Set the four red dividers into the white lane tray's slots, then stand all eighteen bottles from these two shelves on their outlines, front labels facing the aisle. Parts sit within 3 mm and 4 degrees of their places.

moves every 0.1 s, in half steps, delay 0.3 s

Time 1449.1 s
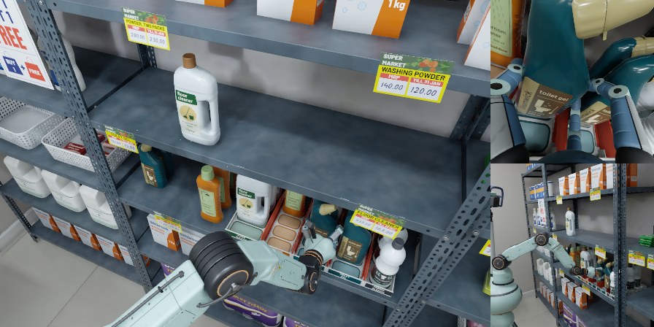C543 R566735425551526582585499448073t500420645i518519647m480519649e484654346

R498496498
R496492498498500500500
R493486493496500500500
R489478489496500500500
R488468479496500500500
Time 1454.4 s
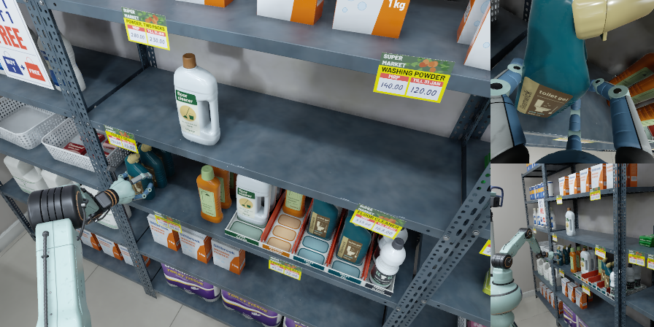C543 R402736485550528582586498449073t500419645i517519647m480519649e390653380

hold
hold
hold
hold
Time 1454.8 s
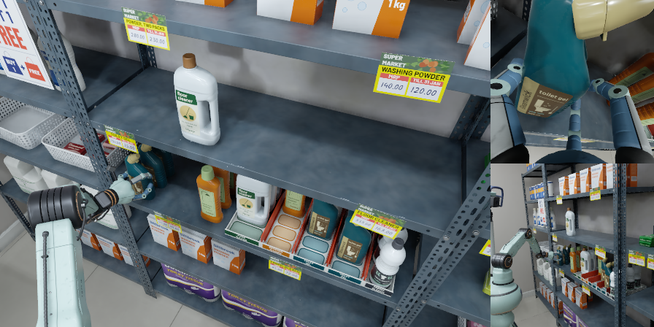C543 R402736485551528581585497448073t500419645i517519647m480519649e390654380

R500500498
R500502498
R500502500
hold
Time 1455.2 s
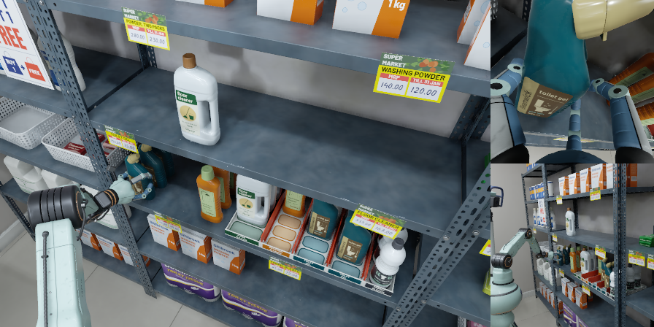C543 R402736485551528581585497448073t500419645i517519647m480519649e390654380

hold
hold
hold
Rt500493499i513507500m487508500
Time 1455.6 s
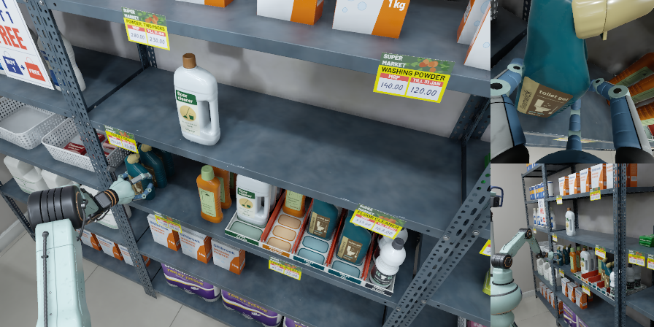C543 R401736485551528582585498448073t500419644i517519647m480519649e390654380

Rt500492498i512506500m487507500
Rt500491497i512506500m487506500
R500500500t500488495i513508500m487507499
Rt500491496i508503500m494502499
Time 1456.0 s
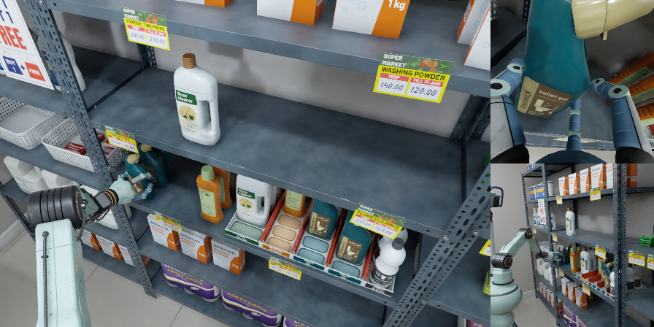C543 R401736485551528582585498448075t500418644i518519646m480519648e390654380

Rt500494497i506499500m497498499
R500500500t500497498i503496500m500495499
Rt500498499i502496500
Rt500500501i501497500m500497499
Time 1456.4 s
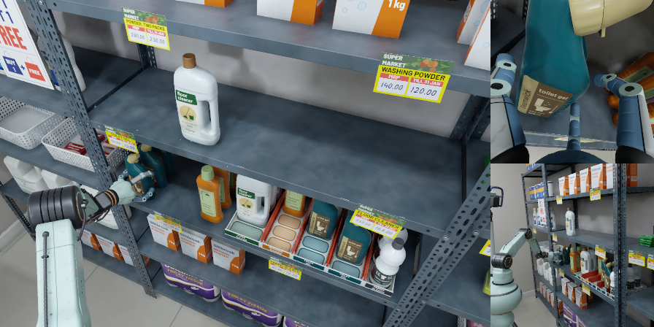C543 R402736485551528582585498448108t500404640i534527647m463528648e390654380

Rt500502501
Rt500503502
hold
R498500496m499500500
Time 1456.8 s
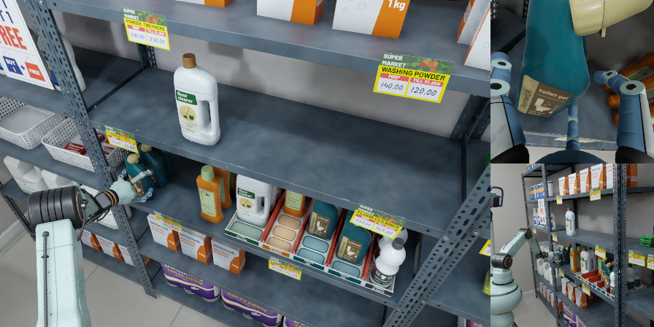C543 R402736485551528582585498448108t500401638i537523647m463523647e390654380

R490500479
R484500460
R483498450
R490498447
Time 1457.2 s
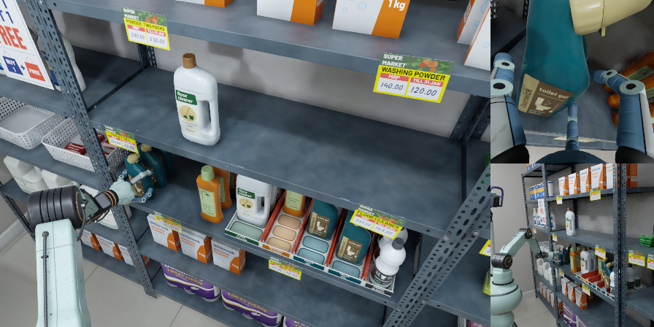C543 R401736484551528582585498448106t500404640i537522647m463522647e390654380

R516500443
R547500443
R574500446
R590500448
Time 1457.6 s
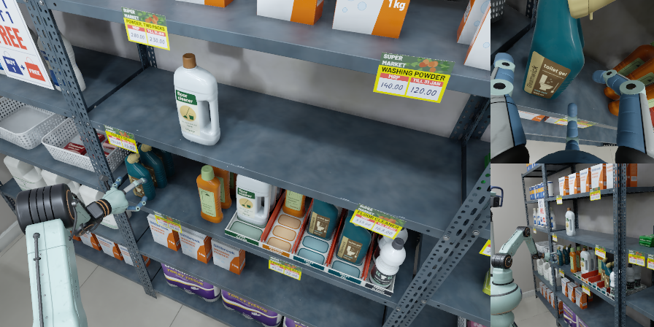C543 R398736473550528582586498448106t500404640i537522647m463522647e387649377

R594498452502502500500
R595498456
R597500456
R597500456
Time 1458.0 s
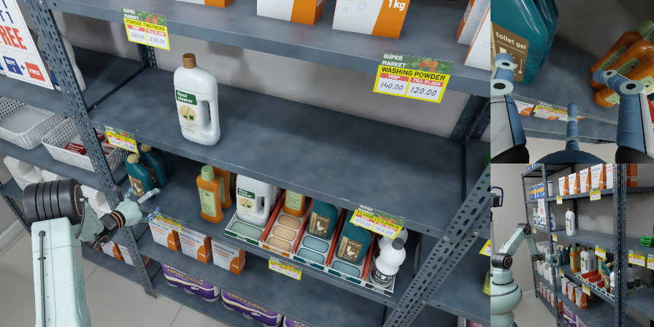C543 R415736461550528582586498448106t500404640i537522647m463522647e395642375

R597500458
R597498458
R597498456
R597498458
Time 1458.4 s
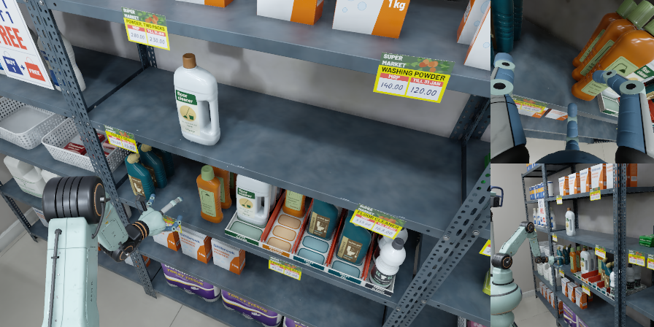C543 R436736451550528582585499448106t500404640i537522647m463522647e408637373

R597500458500502500500
R595500458
R597498456
R597498456
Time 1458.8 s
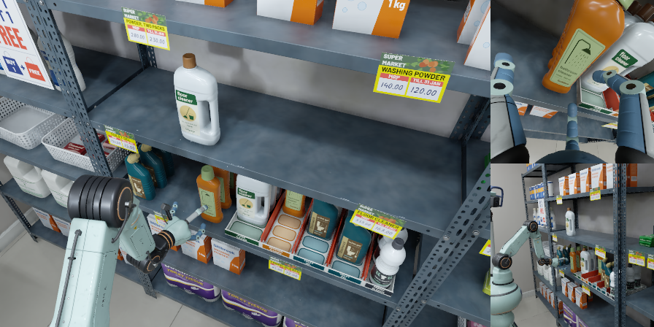C543 R458736441551528582585499448106t500404640i537522647m463522647e423635371

R597500456
R597500456
R597498456502502500500
R597498458
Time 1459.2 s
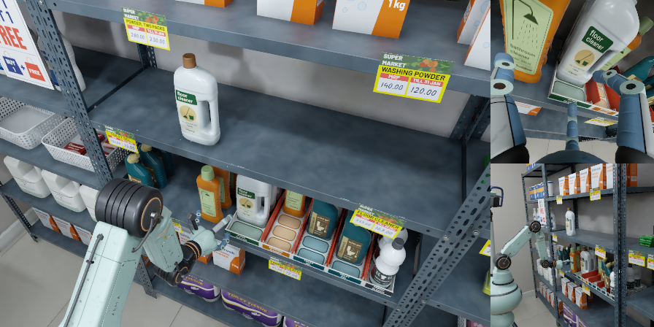C543 R479736431551528581585499447106t500404640i537522647m463522647e439634366

R597498458
R597500456
R597500456
R597500456
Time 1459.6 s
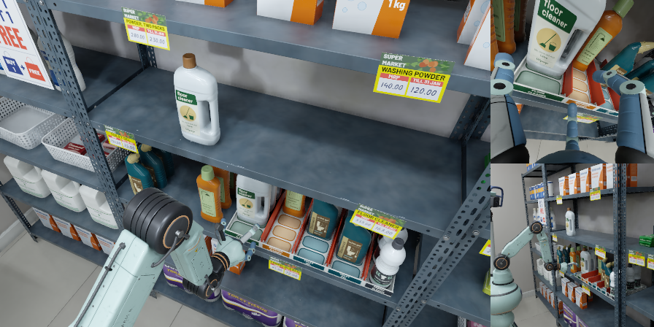C543 R501736422552527581585499447106t500404640i537522647m463522647e454634358

R597498456
R597498456
R595498456
R595500456
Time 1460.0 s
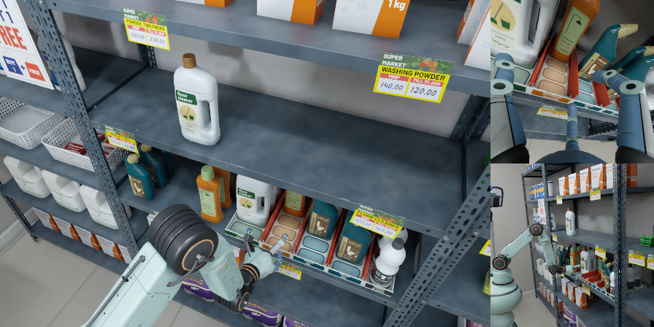C543 R522736412552527581585499447106t500404640i537522647m463522647e467636349

R597498458
R597500458
R597498460502502500500
R599498463
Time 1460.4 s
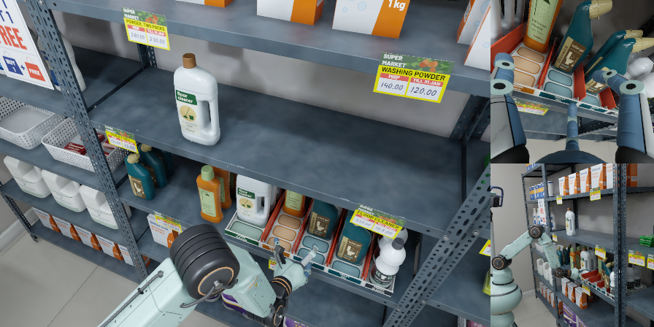C543 R544735402552527581585499447106t500404640i537522647m463522647e477639339

R598498470
R591498480
R571500494
R548500505
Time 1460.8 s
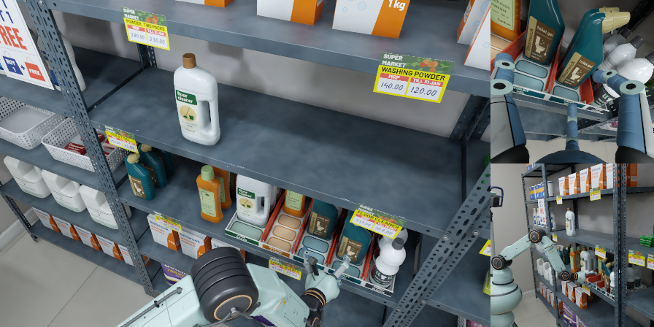C543 R563735394552527581584499446106t500404640i537522647m463522647e486645331

R523500507502502500500
hold
R500500502
hold
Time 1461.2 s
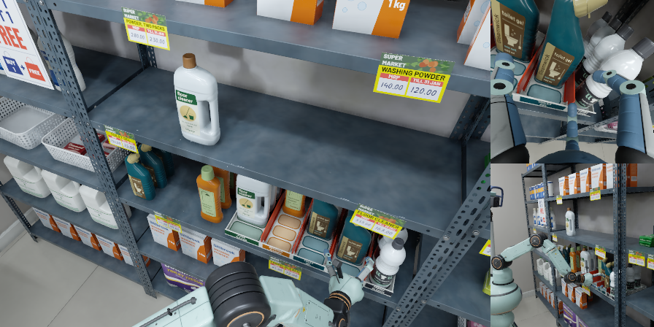C543 R580735392552527581584499446106t500404640i537522647m463522647e492652328

Rt500503502i498499500m502499500
Rt500494496
hold
hold
hold
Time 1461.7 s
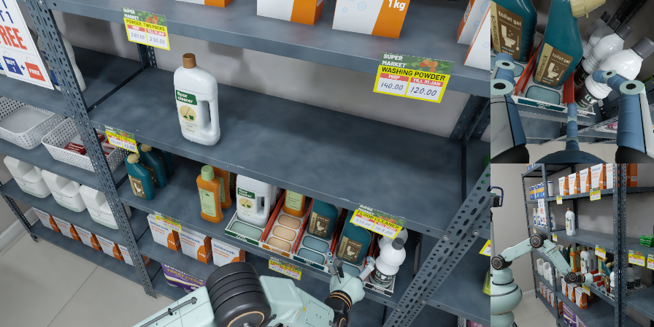C543 R580735392553527581584500445105t500405640i537522647m463522647e492653328

Rt500499499
hold
hold
hold
hold
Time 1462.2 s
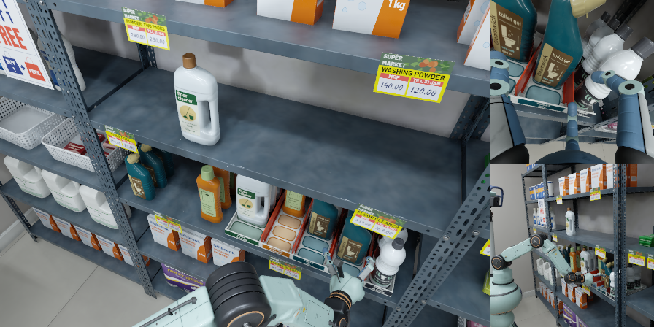C543 R580735392553526581584500445107t500398636i536521647m464521647e492653328

R508500517
R516502534500502500500
R523504547500504500500
R527502551500504500500
R527502549500504500500
R526500541
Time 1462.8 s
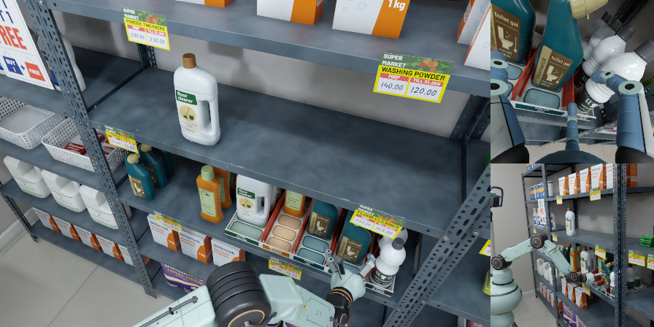C543 R582735396553526580584500445107t500398636i536521647m464521647e492655330

R524500537
R523500531
R520504522
R517506514
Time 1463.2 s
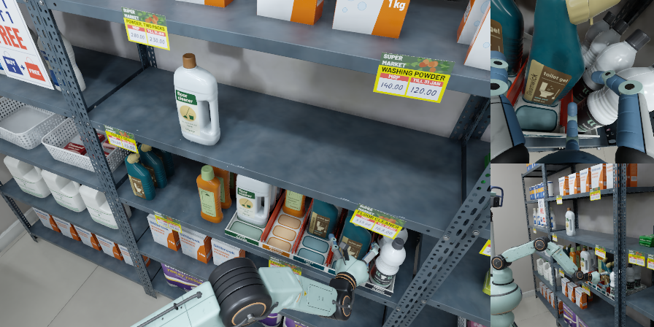C543 R588735406555527579582500443107t500398636i536521647m464521647e493661335

R510504505
R504500502
hold
hold
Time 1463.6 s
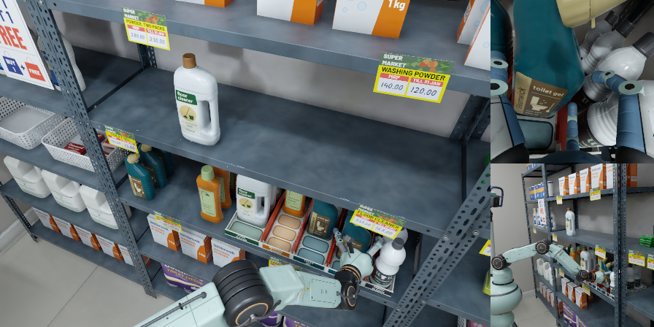C543 R593736412555527579582499443107t500398636i536521647m464521647e494667337

Ri492495500m509494500
Ri489493501m511493501
Ri489493501m511493501
Ri488493500m512494500
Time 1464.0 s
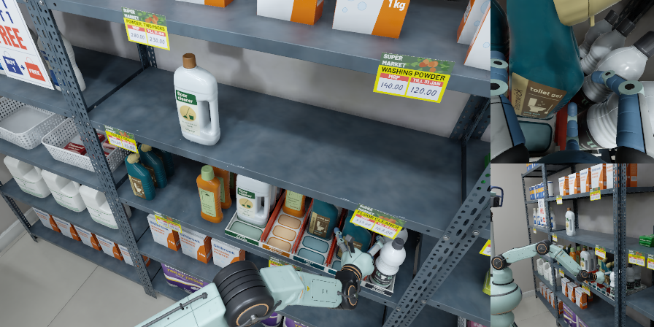C543 R593736412555526579582499443107t500398636i536521647m465521647e494667337

Ri491495499
Rm506497499
Rt500499499
Rt500499500
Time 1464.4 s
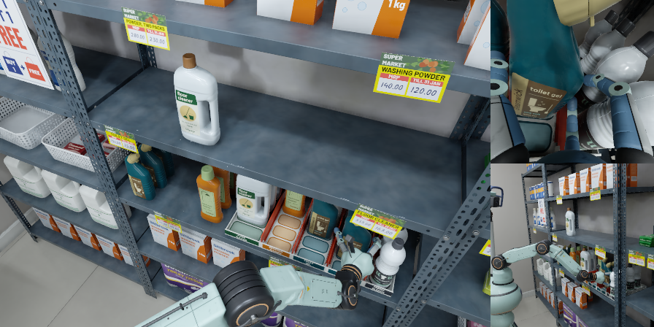C543 R593736412555526579582499443086t500398636i522513648m478513647e494667337

hold
hold
Rt500518509
Rt500516509
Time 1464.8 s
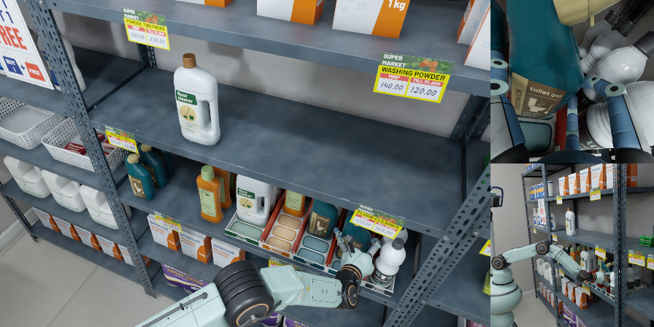C543 R593736412555526579582499443082t500396635i518511647m481511647e494667337

Rt500517508
Rt500522507i500498500m501496499
Rt500525507i500496499m502493498
Rt500529507i499492498m502488497
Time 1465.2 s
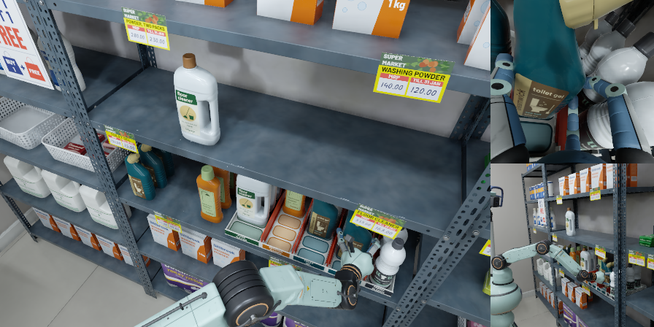C543 R593736412555526579582499443077t500406641i518512647m481513647e494667337

Rt500536506i499487497m503482495
R502502498t500537506i499482495m505479493
Rt500533506i496480494m509477492
hold
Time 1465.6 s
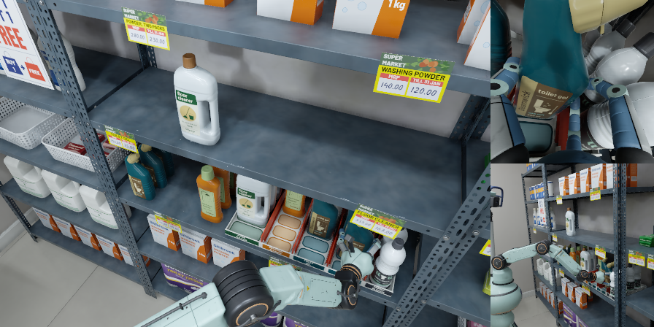C543 R593736412555526579582500443074t500416643i519517648m481518648e494667337

hold
R502494498
R502490498
R502488500
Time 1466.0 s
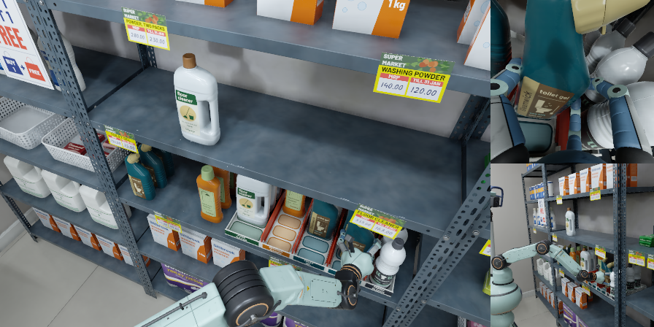C543 R593736412555526579582500443073t500419643i519517648m482519648e494667337

hold
R498494500
hold
hold
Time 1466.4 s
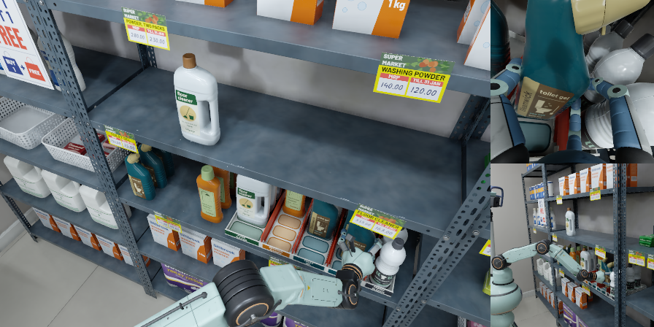C543 R593735412555527579582499443073t500419644i519518648m481519648e494666337

hold
hold
R498494498500500500500
R497492494
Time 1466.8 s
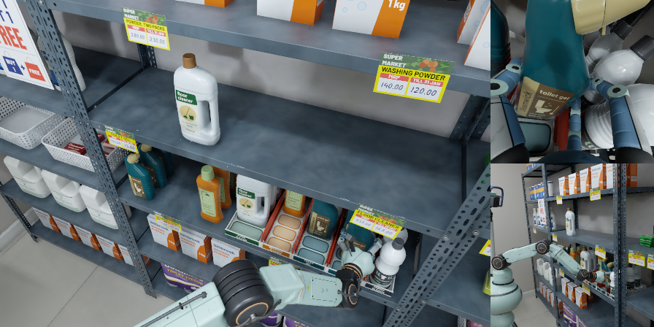C543 R593735412556527579582499443073t500419644i519518648m481519648e494666337

R493488489
R490480485502500498500
R488470477
R487462470
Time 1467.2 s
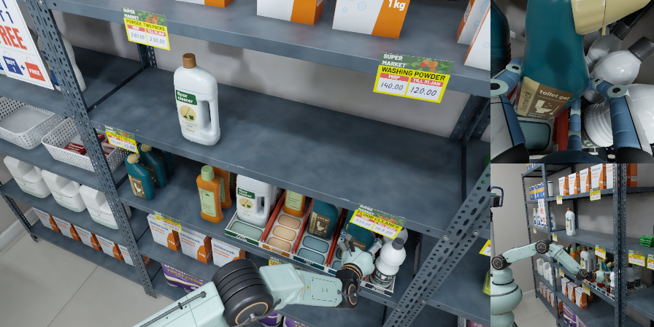C543 R593734411556527579582498443073t500419644i519518648m481519648e494665337

R483462468
R480466464
R473482455500498502500
R465498448500496500500
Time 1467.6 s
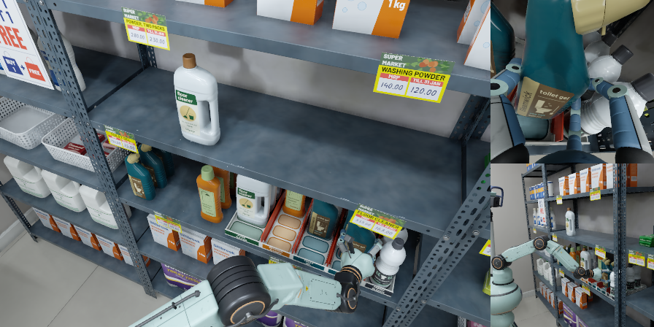C543 R590728406556525579582498443073t500419644i519518648m481519648e492658335

R461506447500496500500
R457508455500496502500
R449506468
R441504484502498500500
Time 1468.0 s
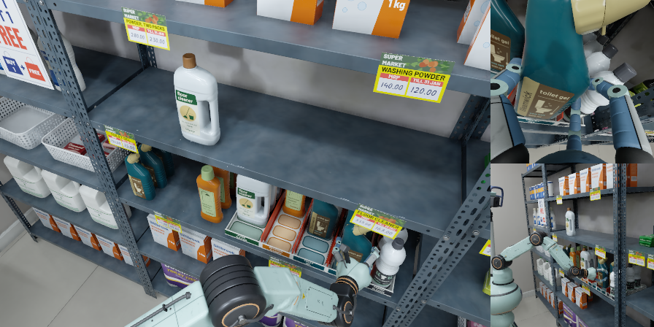C543 R583725396555526580583497444073t500419644i519518648m481519648e490649330

R432502499502498500500
R422502514
R417500525
R414500533
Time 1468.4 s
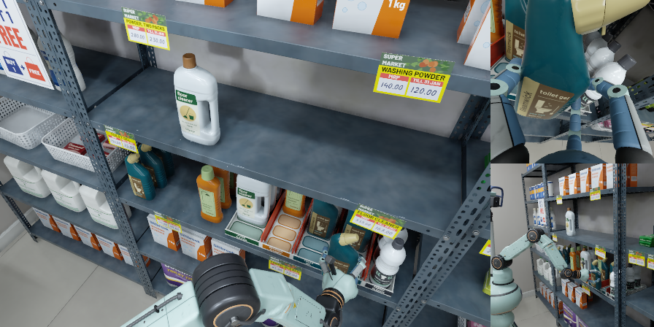C543 R571727390553525581584498445073t500419644i519518648m481519648e487643327

R409498538
R409498538
R411498539
R415498539
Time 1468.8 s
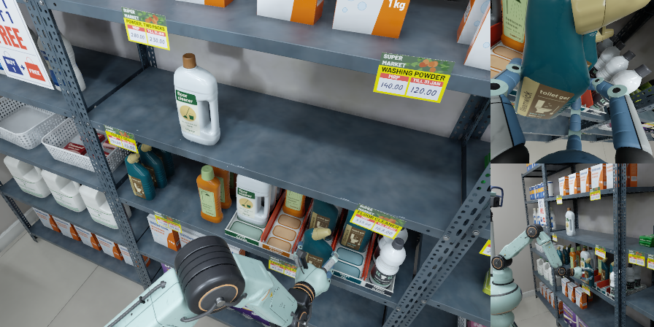C543 R553727396553525581584498446073t500419644i519518648m481519648e480637331

R417498539
R415498539
R415498539
R417498539
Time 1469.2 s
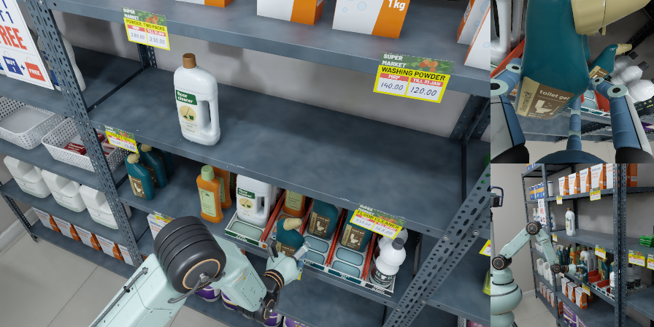C543 R534727405553525581584498446073t500419644i519518648m481519648e471632338

R419498537
R424498534
R424498534
R424498536
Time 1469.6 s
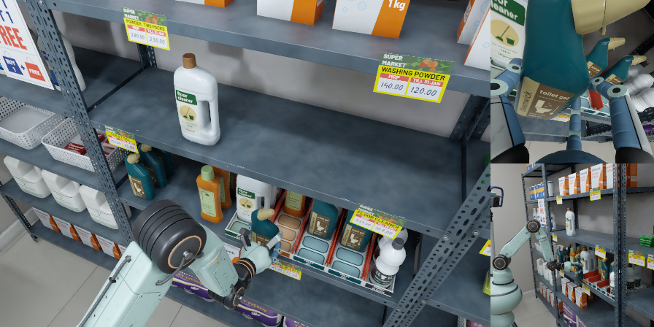C543 R515727414553525581584498446073t500419644i519518648m481519648e462629346

R422498536
R422498534
R426498534
R426498536
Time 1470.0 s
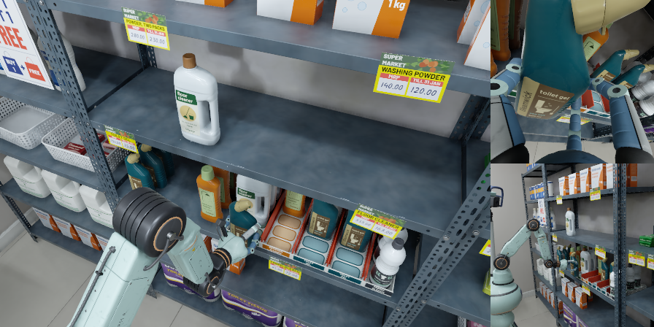C543 R498727422553525581584498446073t500419644i519518648m481519648e452628353

R428498534
R428498534
R425500538
R421502544
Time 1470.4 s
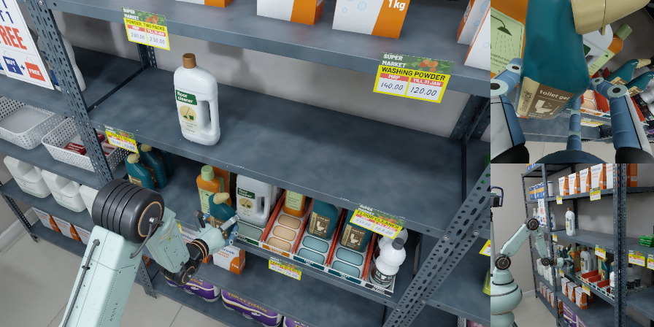C543 R482727430553525581584498446073t500419644i519518648m481519648e441628359

R416502549
R414502555
R419502562502500502500
R430502567
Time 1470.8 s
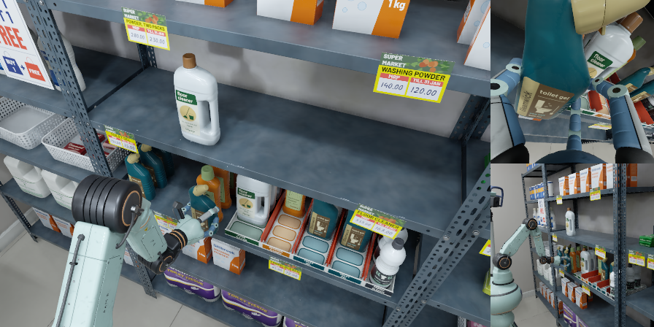C543 R465728439553525581584499446073t500419644i519518648m481519648e430629364

R450500573500500502500
R465500583
R482502593
R495502600502500500500
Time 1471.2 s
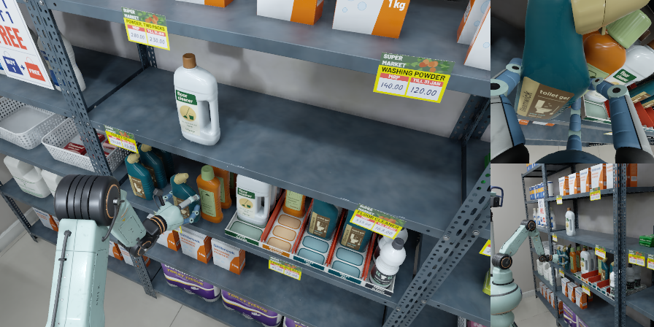C543 R448729454553525581584499445073t500419644i519518648m481519648e418633370

R507500603
R513500604502500502500
R517500602
R519500599500500500500
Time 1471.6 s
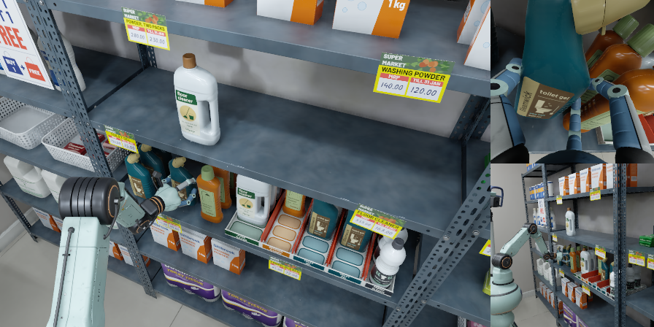C543 R445730475554525580583499445073t500419644i519518648m481519648e414640376

R518504578
R512506556502500500500
R507512529
R505518509
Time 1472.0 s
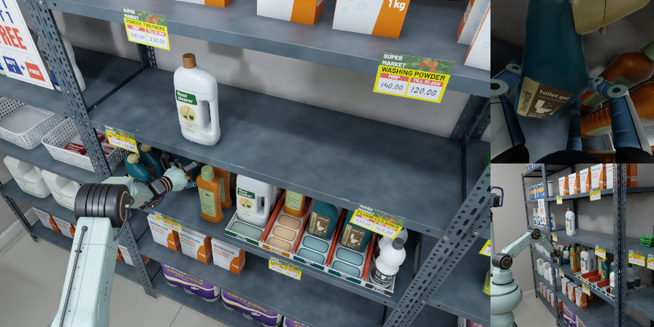C543 R448730495555525580583499444073t500419644i519518648m481519648e415653383

R504522500
R502518498
hold
R500500498
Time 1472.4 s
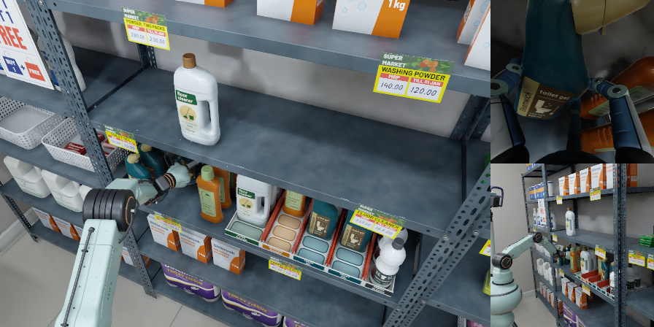C543 R450734503555525580583499444073t500419644i519518648m481519648e415662387

hold
hold
R500498500
hold
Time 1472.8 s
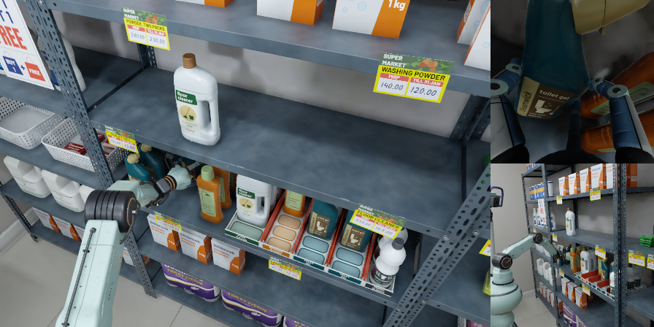C543 R450737503555525580583499444073t500419644i519518648m481519648e416664388

hold
Rt500497501i510506500m490506500
Rt500492498i513507500m488507500
Rt500491497m488506499
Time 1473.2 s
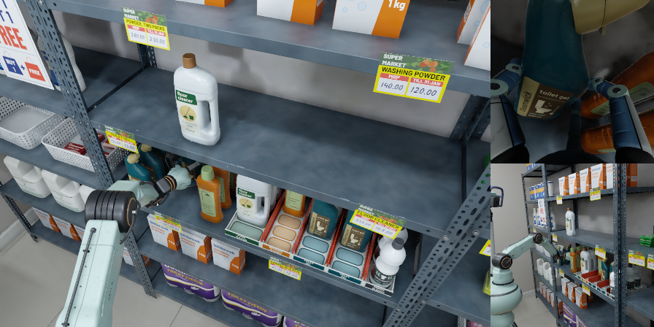C543 R450737503555525580583499444073t500419644i519518648m481519648e416664388

Rt500487494i514506499m486506499
R502504500t500491496i509504500m490503500
Rt500496499i505500500m494499500
Rt500498500i502497500m498496500
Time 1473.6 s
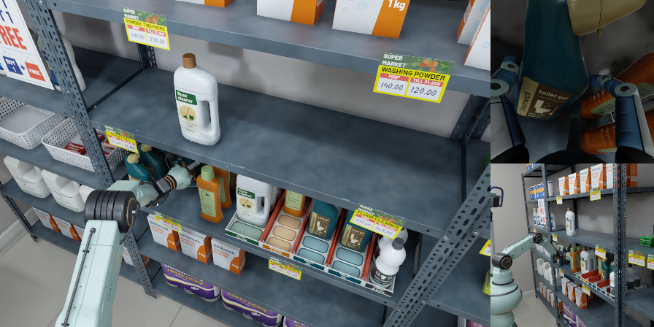C543 R450736503555525580583499444095t500410641i530524648m471525647e416664388

Rt500498500i500496499
Rt500499500
Rt500501501m500498500
Rt500502501
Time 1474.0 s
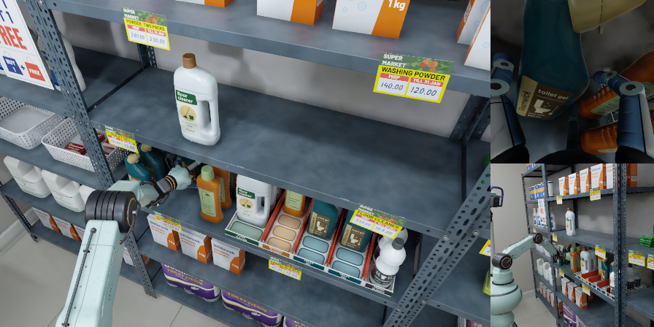C543 R450737503555525580583499444108t500403639i537524647m463524647e416664388

Rt500502501
R498500496
R490500477
R481498456i501499500
R471500432
R467500414
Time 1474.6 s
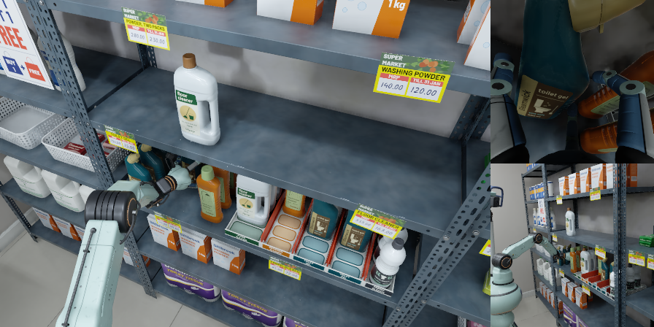C543 R450737502555525580583499444105t500404640i537522646m463522647e416664388

R474500403
R485502396
R499502395
R513500397
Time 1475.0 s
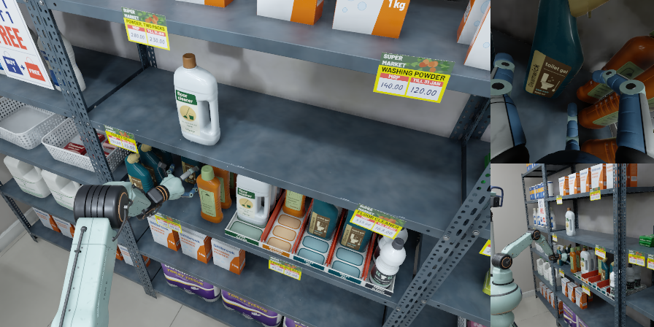C543 R444737488554525580583499444105t500404640i537521646m463522647e413654384

R528500409
R541502422
R562500432
R579498440
